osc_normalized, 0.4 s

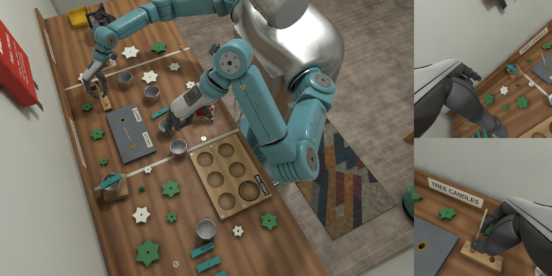R 696 -244 83, 0 45 -89, 100 0 0, 9, tips 15 29 125, 15 64 125, 6 43 74. L 495 226 396, 0 0 -100, -100 0 0, 72, tips 15 12 123, 16 -106 124, 6 -44 75. Base. Camera 620 596 1017, -21 -44 -87, -90 43 0

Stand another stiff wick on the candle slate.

[0.000, 0.000, 0.000, 0.000, 0.000, 0.000, 0.96, 0.001, 0.036, 0.005, 0.002, -0.029, 0.000, 0.000, 0.000, 0.000, 0.000, 0.000, 0.000, 0.000, 0.000, 0.000, -0.49, 0.000, 0.000, 0.000, 0.000, 0.000, 0.000, 0.000, 0.000, 0.000, 0.000, 0.000, 0.000]
